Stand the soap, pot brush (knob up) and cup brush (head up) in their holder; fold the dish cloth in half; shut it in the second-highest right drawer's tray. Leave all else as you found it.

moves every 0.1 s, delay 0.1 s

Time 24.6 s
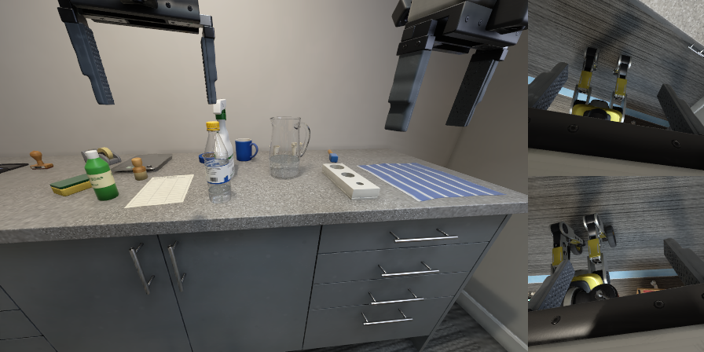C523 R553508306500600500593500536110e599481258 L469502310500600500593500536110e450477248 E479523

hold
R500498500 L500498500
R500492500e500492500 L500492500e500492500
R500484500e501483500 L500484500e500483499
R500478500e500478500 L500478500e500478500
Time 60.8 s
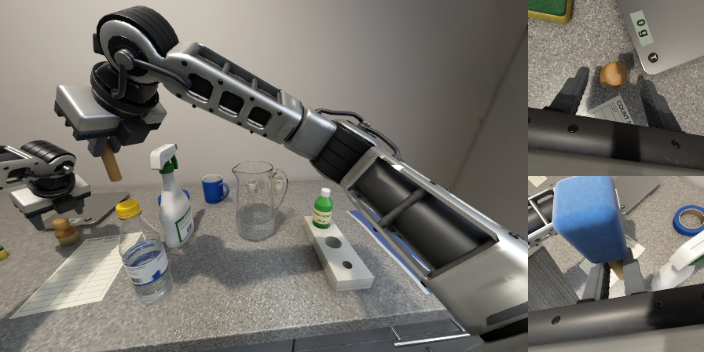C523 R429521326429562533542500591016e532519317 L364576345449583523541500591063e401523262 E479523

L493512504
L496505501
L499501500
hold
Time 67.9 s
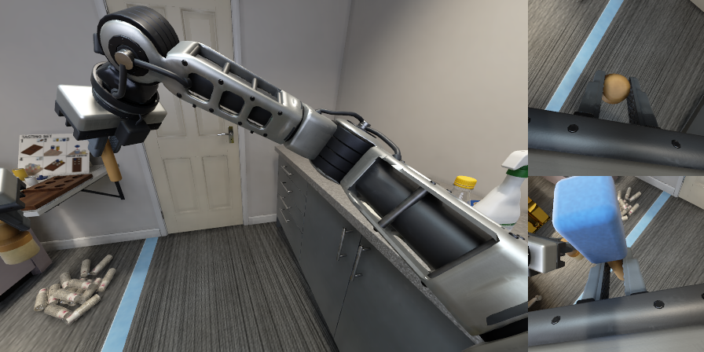C523 R429521326429562533542500591016e533519317 L390553310467583545580500560027e382508218 E479523

B485500480
B476501469
R502499499 L502499500 B468501460
B461502452
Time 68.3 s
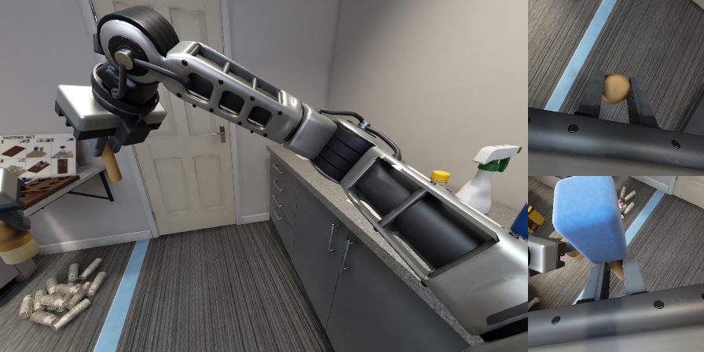C523 R429521326429562533542500591016e535519314 L390553310467583545580500560027e383508218 E479523

L501499500 B455502443
R501499500 B450503436
L501499500 B446503430
B442504426
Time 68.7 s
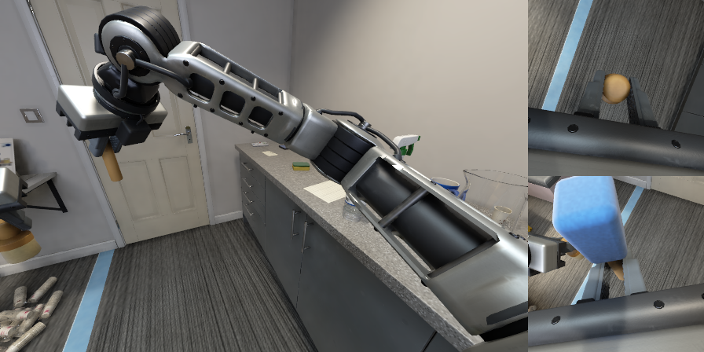C523 R430521326429562533542500591016e533519317 L390553310466583545580500560027e383508218 E479523

B439504423
R500500499 B438505421
B438505420
B438505421
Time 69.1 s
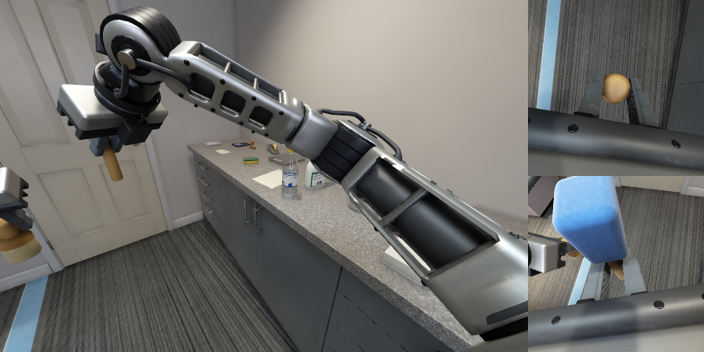C523 R430521326429562533542500591016e537519313 L390552310466583545580500560027e384508219 E479523

B440504423
B443504427
B447504432
B452503438
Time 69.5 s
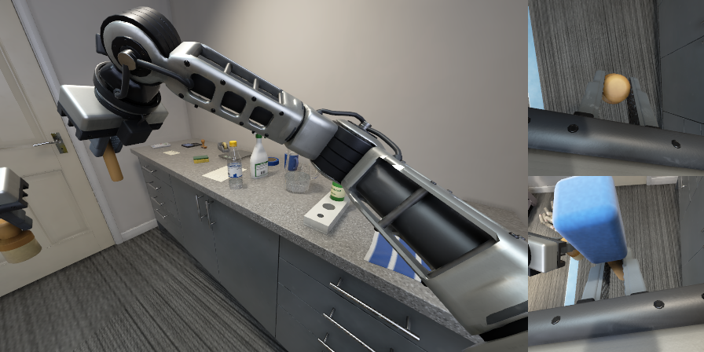C523 R430521326429562533542500591016e536519314 L390552310466583545580500560027e383508219 E479523

B458502445
B464501454
L499501500 B471501463
R498500500 B479501473
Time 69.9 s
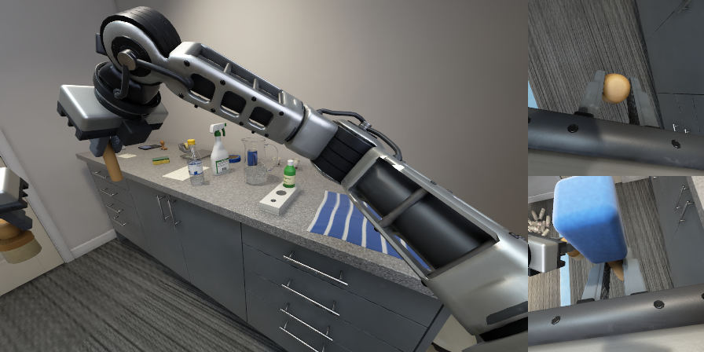C523 R430521326429562533542500591016e534519316 L390552310466583545580500560027e383508219 E479523

B487500483
R498501500 L498501499 B495500492
B502500493
L499500500 B506500486
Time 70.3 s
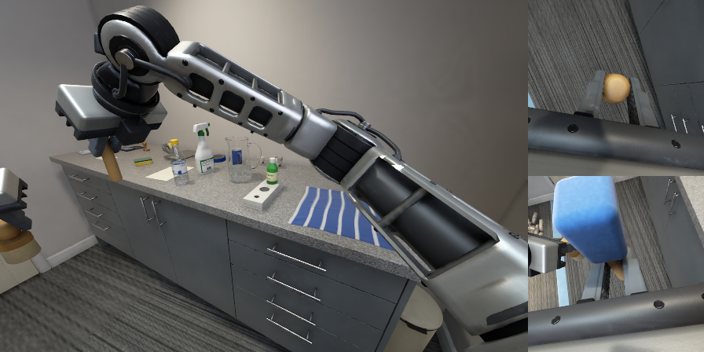C523 R429521326429562534542500591016e532519317 L390553310466583545580500560027e382508219 E479523

B510499474
L501499502 B514499463
R502500502 L501500502 B518499453
B521499444
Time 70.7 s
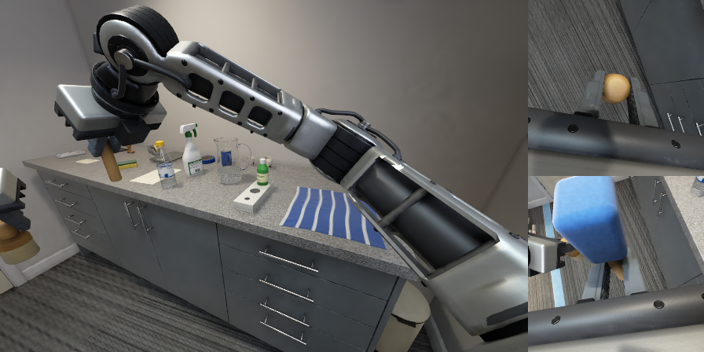C523 R429521326429562534542500591016e534519318 L390552310467583545580500560027e382508222 E479523

L501500501 B524499436
B526498430
B527498426
B529498423
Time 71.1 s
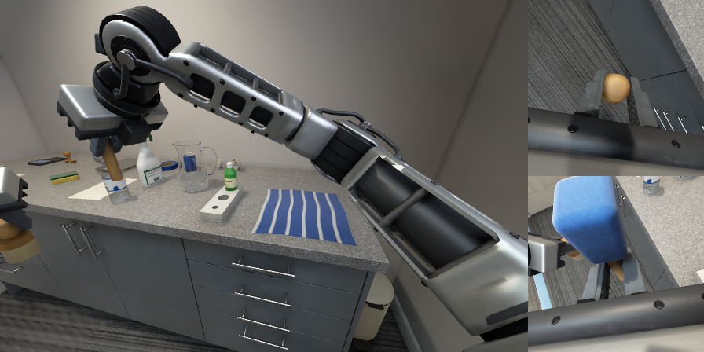C523 R430521326429562533542500591016e535519318 L390553310467583545580500560027e382508224 E479523

B530498422
B530498422
B529498423
B527498426
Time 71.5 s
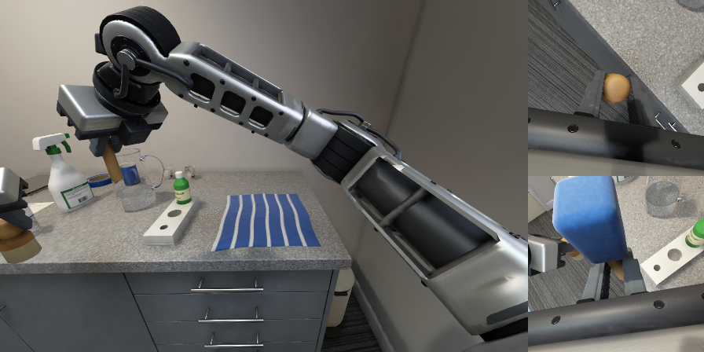C523 R430521326429562533542500591016e533519317 L390553310467583545580500560027e383508219 E479523

B525498432
B523498438
B521499445
B518500454
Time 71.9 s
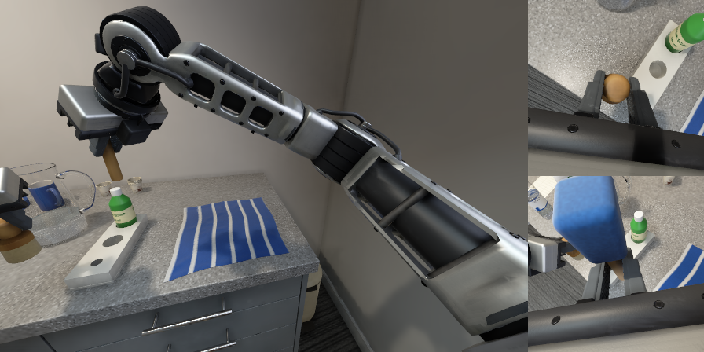C523 R430521326429562533542500591016e534519317 L390553310466583545580500560027e382508222 E479523

B514500464
L499500498 B509500474
R500500499 B505500485
R499500498 L499499498
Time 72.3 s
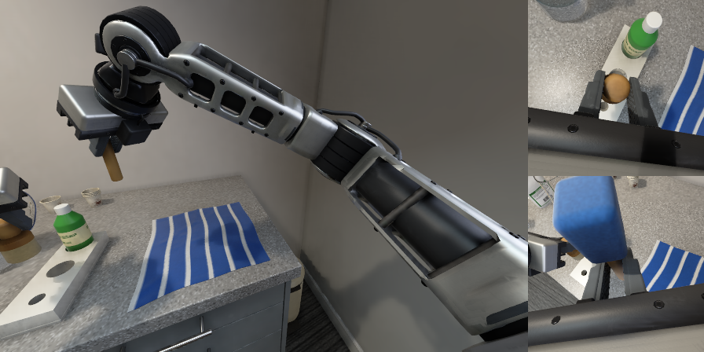C523 R430521326429562533542500591016e533519317 L390553310466583545580500560027e382508219 E479523

hold
hold
R500499500
hold
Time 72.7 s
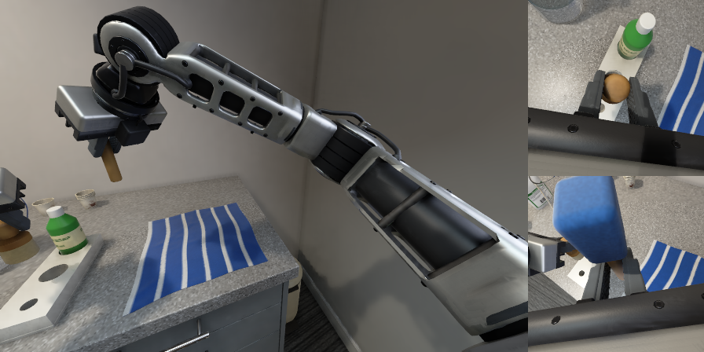C523 R429521326429562534542500591016e532519317 L390552310467583545580500560027e382508218 E479523

hold
L498509504
L496518508500500501500
L495523511
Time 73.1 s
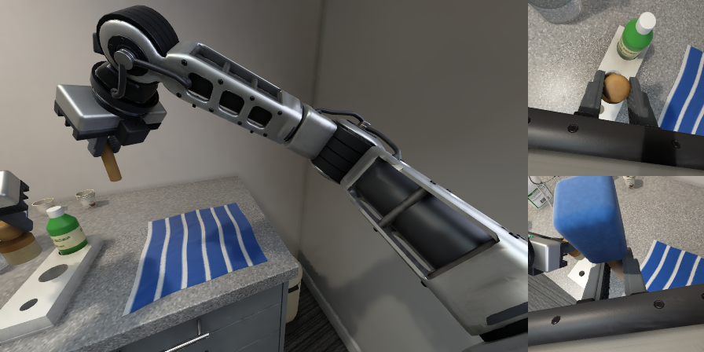C523 R429521325429562533542500591016e532519317 L389556312466583545580501560027e382509220 E479523

L495522511501500501500
L496519509
L497515507
L498509504
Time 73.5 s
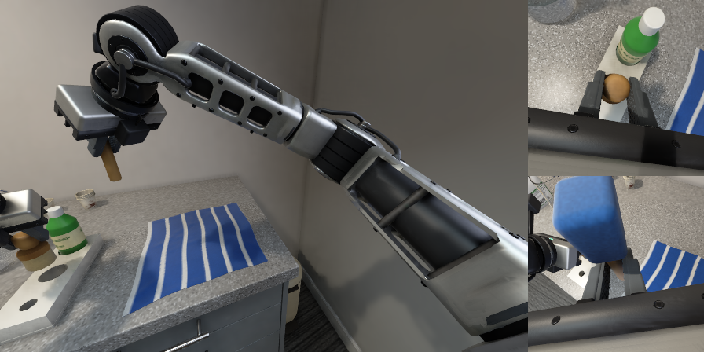C523 R429521325429562533542500591016e532519317 L387565316465582545580501560027e382512223 E479523

hold
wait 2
L501500500
L501502500
L502504500
